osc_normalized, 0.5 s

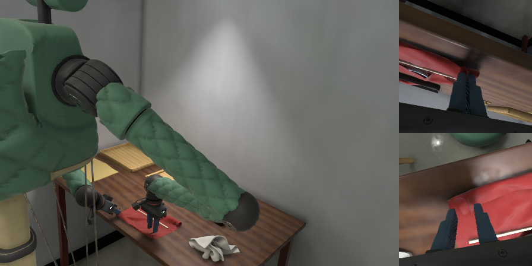R 389 -173 43, 0 0 -100, -1 100 0, 26. L 351 34 32, 73 1 -68, -11 99 -10, 2. Base. Camera -443 -1088 957, 71 60 -35, 67 -74 9

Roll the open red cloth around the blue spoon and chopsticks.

[-0.002, 0.017, -0.126, 0.000, 0.000, 0.000, 0.52, 0.000, 0.000, 0.000, 0.000, 0.000, 0.000, 0.95, 0.000, 0.000, 0.000]
